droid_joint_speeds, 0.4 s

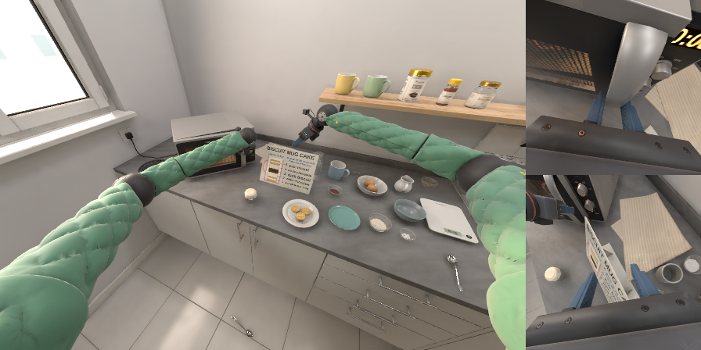R joints 81 45 -80 87 -93 58 -8, 969 -205 1155, 39 43 -82, 74 -67 0, 60. L joints 70 21 -73 73 -148 78 70, 1056 95 1048, 61 21 -77, 32 -95 0, 27. Torso joints 821. Base. Head -1 38. Camera 155 -5 1591, 78 -2 -62, -2 -100 0

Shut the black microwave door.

[0.00, 0.00, 0.00, 0.00, 0.00, 0.00, 0.00, 0.46, 0.03, -0.10, 0.01, -0.23, -0.02, 0.00, 0.04, 1.00, 0.000, 0.000, 0.000, 0.000, 0.00, 0.00]
